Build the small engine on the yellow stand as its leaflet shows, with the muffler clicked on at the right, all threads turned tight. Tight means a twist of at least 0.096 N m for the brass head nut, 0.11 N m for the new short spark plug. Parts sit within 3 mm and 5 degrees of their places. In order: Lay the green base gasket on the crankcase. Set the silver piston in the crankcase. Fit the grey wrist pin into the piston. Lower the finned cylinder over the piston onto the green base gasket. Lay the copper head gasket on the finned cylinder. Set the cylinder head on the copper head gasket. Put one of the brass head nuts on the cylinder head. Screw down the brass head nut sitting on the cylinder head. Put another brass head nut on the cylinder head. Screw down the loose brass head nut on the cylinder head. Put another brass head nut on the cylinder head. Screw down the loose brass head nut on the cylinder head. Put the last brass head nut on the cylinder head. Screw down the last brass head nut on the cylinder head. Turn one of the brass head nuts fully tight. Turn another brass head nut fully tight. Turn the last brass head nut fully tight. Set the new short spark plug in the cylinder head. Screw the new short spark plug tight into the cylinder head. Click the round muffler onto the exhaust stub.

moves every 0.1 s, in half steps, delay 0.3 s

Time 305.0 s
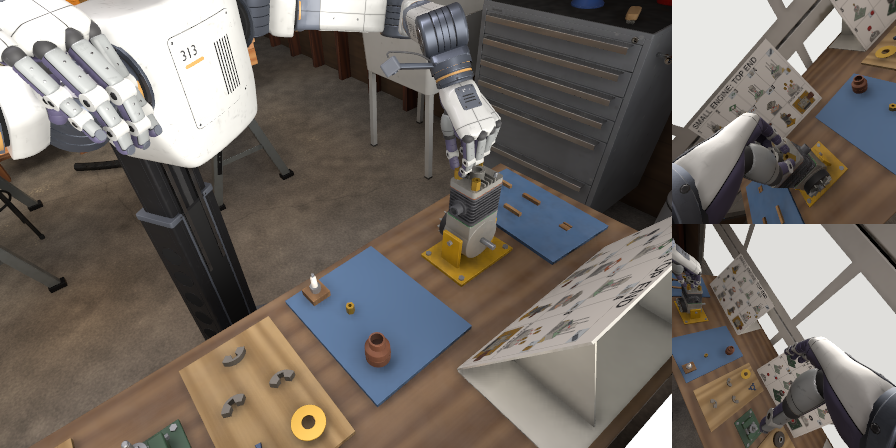C541 R440543342500600500591500458096t515488623i521606624m504606625r487607622l472604602e346533334 L542612406500600501490499599001t516465624i516441625m507456568r490460560l479461555e531578510

L500500498498614502500m500500497r500499498l500499498
L500500498500618502500
L500500498500606502500e505472402
L500500498500564500500m500499498r499499499l500499499
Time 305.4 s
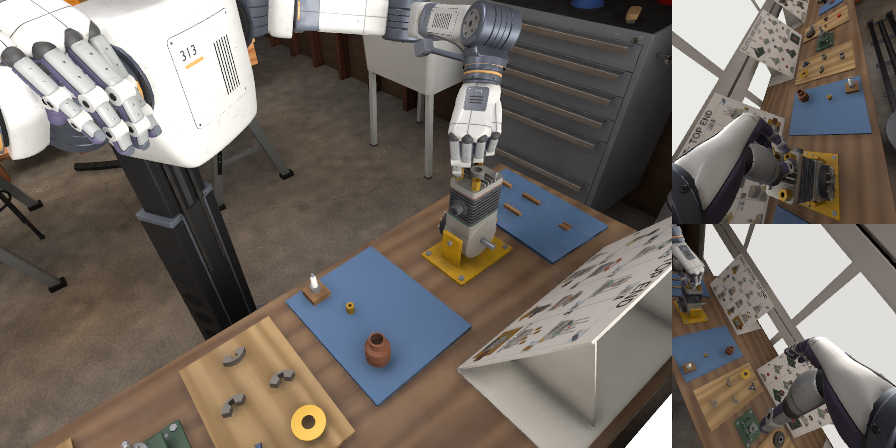C541 R440543342500600500591500458096t515488623i521606624m504606625r487607622l472604602e346533334 L542612406500600500561500579001t516465624i516441625m507456565r490459557l479460552e532579499

L500498498500522500500
L498500500500504500500
hold
L500500498t499492498i501508498
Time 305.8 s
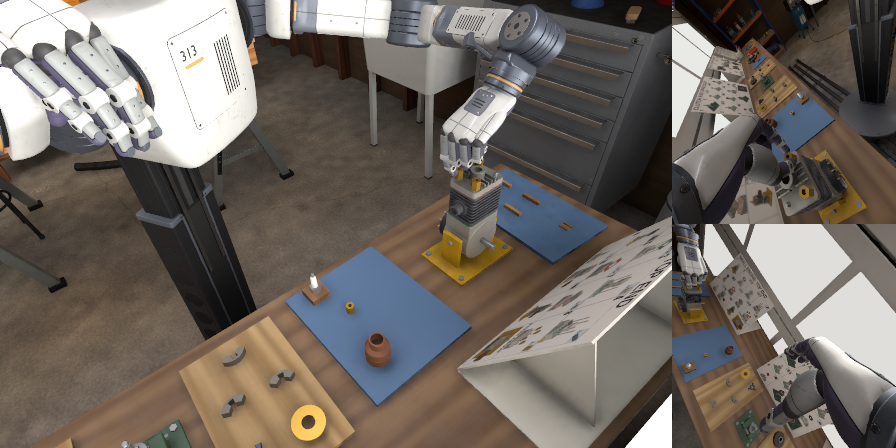C541 R440543342500600500591500458096t515488623i521606624m504606625r487607622l472604602e346533334 L542612406500600500586500550002t517465624i516441625m507455563r490458556l478459551e532576487

L500498496502496500500t500498500i500502500
L498496496500478500500t501502500i500499500
L500494498500440500500t501502500i500497500
L500492502500404500500t500501499
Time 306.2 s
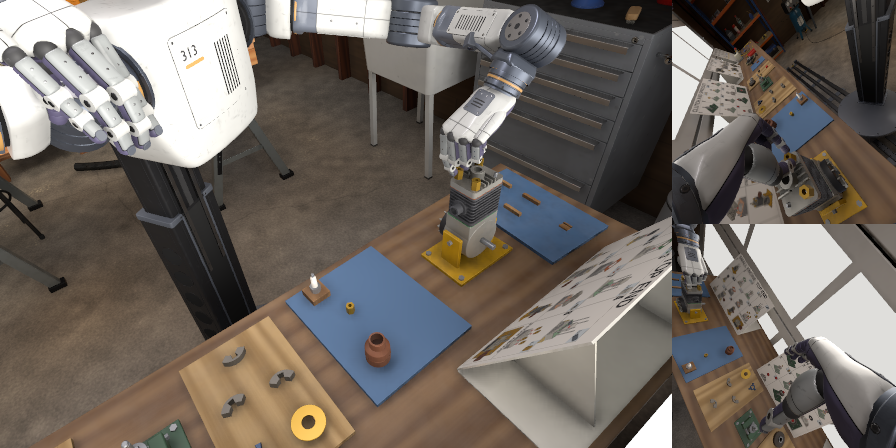C541 R440543342500600500591500458096t515488623i521606624m504606625r487607622l472604602e346533334 L542612406500600501585500552004t517467624i516441625m507455562r490458556l478459551e532576487

L500492504500390500500i500498500e497496596
L500494504500390500500
L500496500500394500500t499501500m500499503r500502503l501502502
L498500498500398500500i499499500m500501504r500502506l501502505
